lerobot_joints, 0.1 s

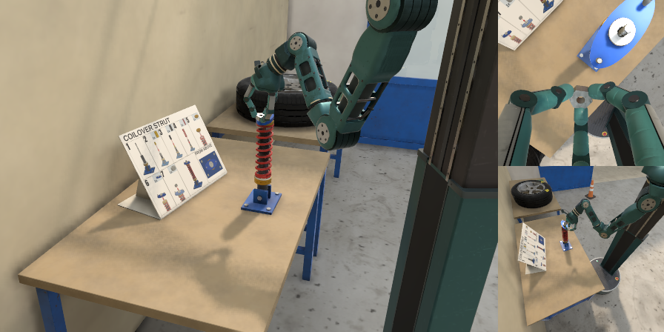R joints 67 20 120 35 -98 138, 313 -379 1056, 13 -21 -97, -97 18 -17, 21, tips 0 -19 152, 16 9 152, -17 10 152. Torso joints 766. Base. Camera 408 874 1450, -4 -91 -41, -100 4 2
{"j1.pos": 67.3, "j2.pos": 19.9, "j3.pos": 119.6, "j4.pos": 34.7, "j5.pos": -97.8, "j6.pos": 138.2, "grip.pos": 15, "thumb_x.pos": 0.0, "thumb_y.pos": -19.2, "thumb_z.pos": 152.3, "index_x.pos": 16.1, "index_y.pos": 9.3, "index_z.pos": 152.4, "middle_x.pos": -16.7, "middle_y.pos": 9.7, "middle_z.pos": 152.4, "t1.pos": 766.4, "forward.pos": 0.0, "left.pos": 0.0, "turn_left.pos": 0.0}

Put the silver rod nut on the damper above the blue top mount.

{"j1.pos": 70.8, "j2.pos": 32.1, "j3.pos": 106.1, "j4.pos": 36.1, "j5.pos": -106.2, "j6.pos": 139.1, "grip.pos": 5, "thumb_x.pos": 0.0, "thumb_y.pos": -10.8, "thumb_z.pos": 148.6, "index_x.pos": 5.0, "index_y.pos": 2.8, "index_z.pos": 146.7, "middle_x.pos": -5.7, "middle_y.pos": 3.2, "middle_z.pos": 146.7, "t1.pos": 766.4, "forward.pos": 0.0, "left.pos": 0.0, "turn_left.pos": 0.0}
